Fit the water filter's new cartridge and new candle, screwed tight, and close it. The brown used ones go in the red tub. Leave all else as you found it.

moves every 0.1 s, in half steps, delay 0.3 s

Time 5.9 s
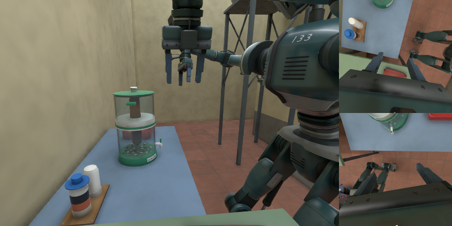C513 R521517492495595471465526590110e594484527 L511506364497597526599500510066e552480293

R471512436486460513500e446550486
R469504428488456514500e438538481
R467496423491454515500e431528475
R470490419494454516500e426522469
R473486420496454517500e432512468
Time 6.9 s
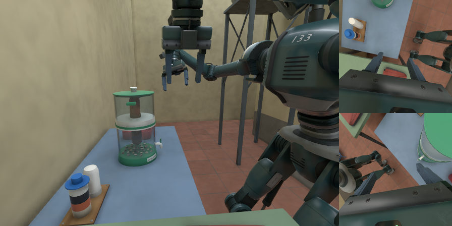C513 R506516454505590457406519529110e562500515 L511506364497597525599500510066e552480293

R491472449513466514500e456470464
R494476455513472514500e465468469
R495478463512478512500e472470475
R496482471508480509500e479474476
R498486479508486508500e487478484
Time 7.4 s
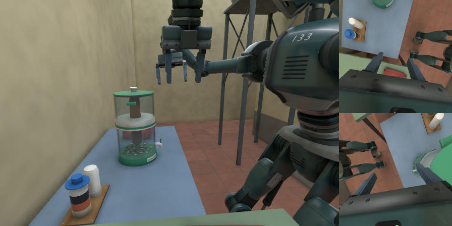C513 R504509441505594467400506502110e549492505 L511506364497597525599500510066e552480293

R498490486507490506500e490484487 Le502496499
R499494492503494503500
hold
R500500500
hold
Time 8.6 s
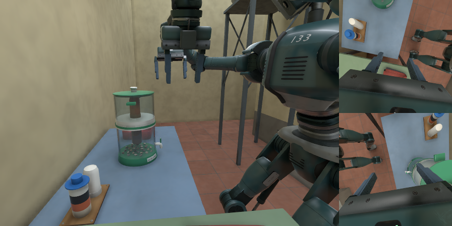C513 R502506437503597474401500490110e544487502 L510506365497597526599500511066e552480294

B516475502
B518472502
B519469502
B521466502
B523464502
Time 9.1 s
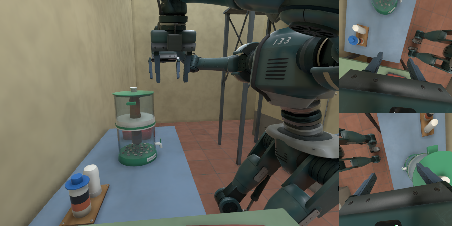C513 R493506447503597474401500489110e534487512 L501506375497597526599500511066e543480305

B524463502
B524462503
B524461503
B524462503
B524463502
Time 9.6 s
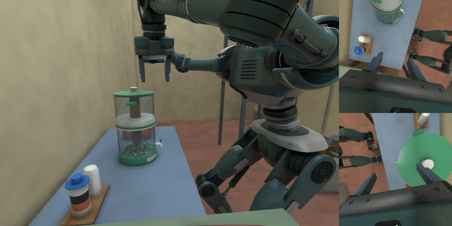C513 R478506464503597474401500488110e519487530 L487506392497597526599500512066e530480322

B523464502
B522465502
B520467502
B518470502
B516474502
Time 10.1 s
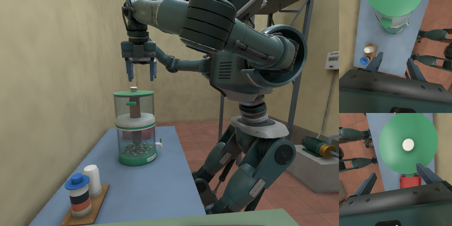C513 R462506483504597474401500487110e504487547 L471506411497597525599500513066e516480339

B515477502
B512481501
B509485501
B507490501
B504494501
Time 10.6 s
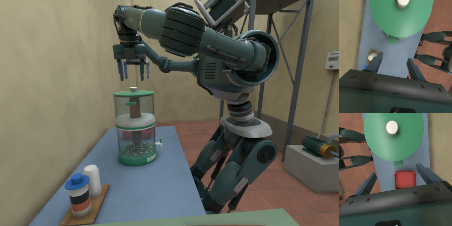C513 R452506494504597474401500487110e493487559 L462506422497597525599500513066e507480351

hold
hold
hold
hold
hold
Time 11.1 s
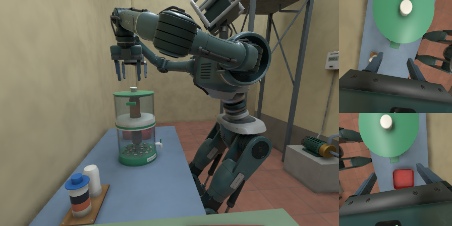C513 R451506495504597474401500486110e490487562 L461506424496597525599500514066e505480354

hold
E501500
E514505
E541513
E572523
E593530
E592530
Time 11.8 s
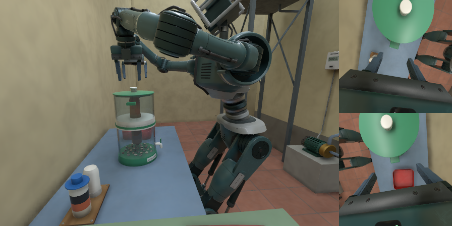C513 R451506495504597474401500486110e490487562 L460506424496597525599500514066e505480354

E569522
hold
hold
hold
hold
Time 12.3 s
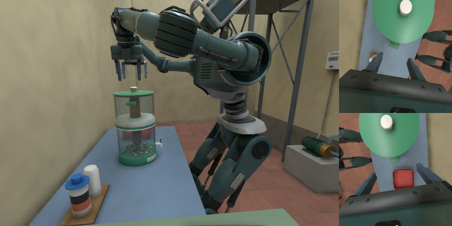C513 R451506495504597474401500486110e490487562 L460506424496597525599500514066e505480354

hold
hold
R500504500500500500460 L500504502
R502522496500502500460 L497522506500502500500
R505544490500504500460 L495544511500504500500
R506572487500504500467 L492572517500504500500
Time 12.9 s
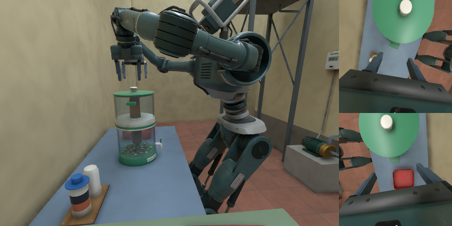C513 R451506495504597474401500486109e490487562 L460506424496597525599500514066e505480354

R506590483500504500500 L491588523500506500500
R506588481500504500500 L493586523
R504572482 L496572520
R504560486 L498560516e498522504
R503548488 L499548512
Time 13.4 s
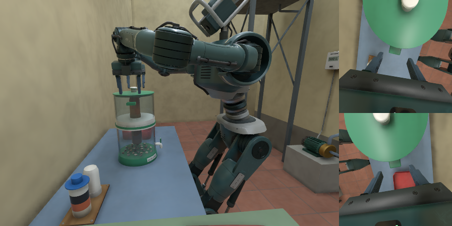C513 R452524491503597475400500490067e492495563 L458524428498597525600500510066e503489356

R501526492 L499528508
hold
R500500500 L500500500500502500500
R500500500500502500460 L500498498500502500460
R500500500500502500460 L498498500500500500460
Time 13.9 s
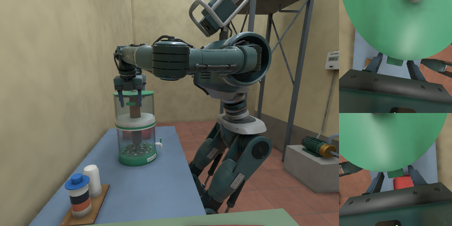C513 R452535489502597475400500490067e492499563 L458535431498597525600500510066e502493357

R500500500500500500460 L500500500500500500460
R500500500500498500460 L500500500500500500460
R500500500500500500460 L500500500500500500460
R500500500500500500490 L500500500500500500460
R500496500500500500490 L500496500
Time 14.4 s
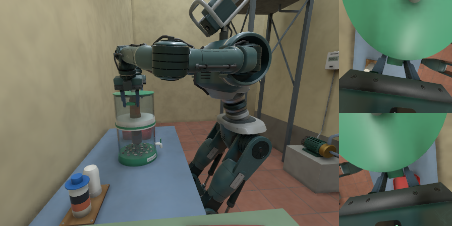C513 R452535489502597475400500491040e492499563 L458534431498597525600500509040e502493357

R500482500500500500490e500486502 L500482500
R500462498 L500462496
R506440487 L504440484
R511434471 L511432469
R523452440 L521452438
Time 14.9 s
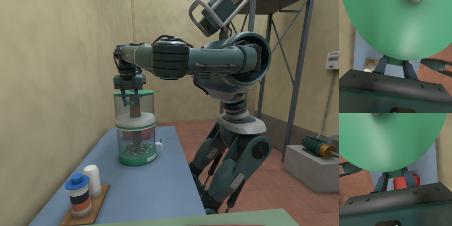C513 R452531489503597475400500491040e492497563 L458531431498597525600500509040e502491357

R531480415 L530480411
R537496399 L536496395
R537498397e461492431 L538498393e574504428
R537498399e466488426 L538496395e579502436
R537498399 L538496395
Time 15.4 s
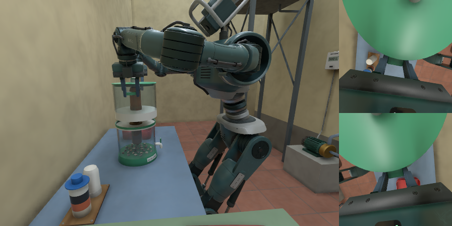C513 R458522471502597475400500491040e483494551 L464522414498597526600500508040e512489344

R537500399 L536498395
R537500399 L536500395
R537500399 L536498393
R537498399 L538498395
R537500401e494488407 L538498395e546498483
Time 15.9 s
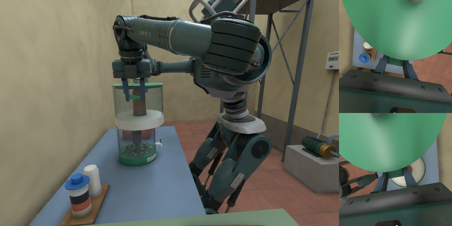C513 R468522444502597475400500491040e475491529 L474522386498597526600500508040e533490330

R537504401e502490408 L536502395e575498478
R535522405e506500412 L535520399500498500500e574496484
R531542415e508510424 L532540409
R523572438 L524570432
R514592463 L515590455
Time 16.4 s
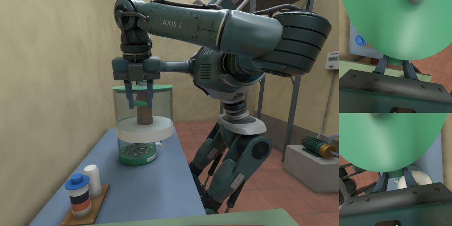C513 R477524417502597474400500491040e474489504 L483524360497597526600500508040e553490323

R508604485 L506602479
R502606498 L503606492
R502608502 L500608496
R500608502e510552505 L500608498
R500608504e512552503 L500608498
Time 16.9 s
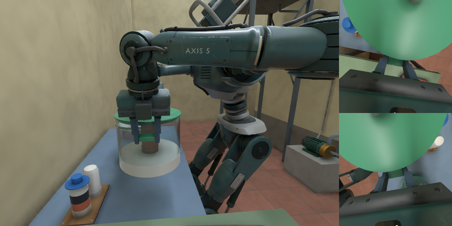C513 R481548407502597474400500491040e476501496 L487547350497597526600500509040e562494322

R500606504500500500500e514550502 L502606500
R502588504e512542501 L502588498
R502566504e510532499 L500566498
R500546504e508524501 L500546500
R500534504e506516501 L500532500
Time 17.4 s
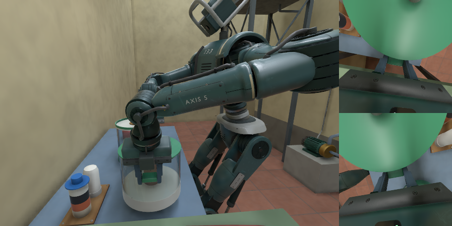C513 R481575407503597474400500490040e479514496 L487574349497597526600500509040e559498323

R500518504 L500518498
hold
hold
R500502504500500500524 L500502500500500498524
hold
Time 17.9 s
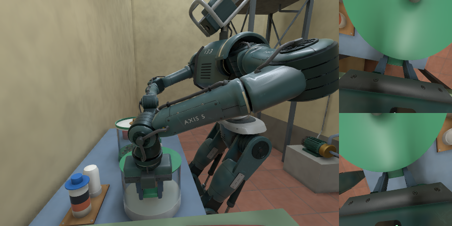C513 R481582407502597474400500491040e481518495 L487582349497597526600500509040e557501324

hold
hold
hold
R500502500
R500498500 L500498500
R500480504502500500500 L500484496498500500500
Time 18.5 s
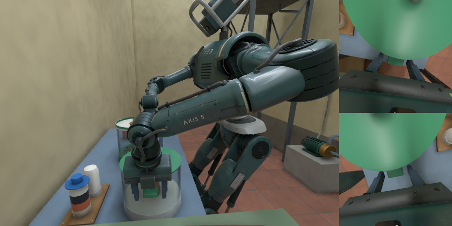C513 R481582407502597474400500491064e481518496 L487582349498597526600500509064e556501324

R499456506504500500500 L501466490496500502500
R499430510506500501500 L498442484494500499500
R499410512508500501500 L492426483492500499494
R498400514508500501500 L469428491490500499500
R496398518510500501494e486438500 L443442502488500499500e453494507
R486410535510500501500e487442513 L424466516490500499500
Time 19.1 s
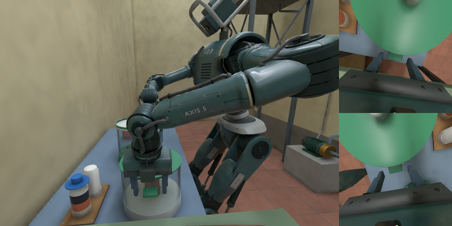C513 R481569409502598478400500491064e478511496 L486571346498598522600500509064e559498323

R474424553510500499500e486452533 L415486523490500499500
R464450574510500499500e486466553 L412496529490500499500
R454476586510498501500 L412498531490500499500
R450490593510500501500 L410498530492500501500
R449492595510500501500 L410496530492500501500
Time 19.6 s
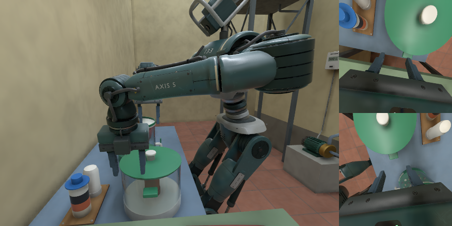C513 R477548418501599485400500491058e475498503 L469562350499599513600500509058e540499327

R452494593510500501500 L412498529490500499500
R450494593510500501500 L412498529490500499500e415496563
R450494593508500501500 L414498529490500501500e422496568
R452498589508500501500 L419500527492500501500e425496574
R465512567508500501500 L441516520494500501500
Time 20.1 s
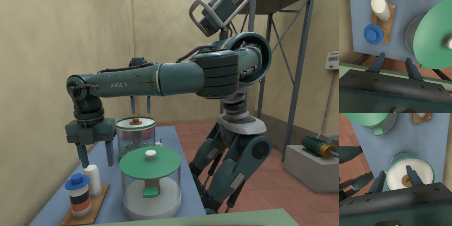C513 R464545443500600494400500491058e474496522 L446562358500600506600499509058e517501341

R480526540 L467528510496500502500
R492526517 L488526501
R498516504 L496514500
L500508500
R500504498
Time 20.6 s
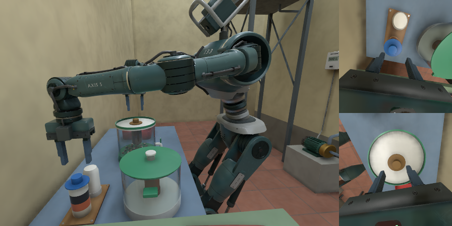C513 R455548461500600500400500491058e476496533 L430566363500600500600500509058e504502355

hold
hold
hold
R498514498 L496514502
R498530498 L492528503
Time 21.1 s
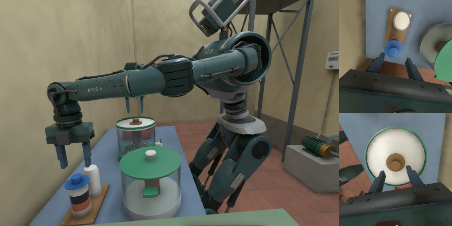C513 R455549461500600500400500491058e476497533 L430567363500600500600500509058e504503355

R498542498 L492540503
R500542498 L494542503
R500542500 L498542502
R500534500e500506498 L500534502
R500520500e500500500 L500520500
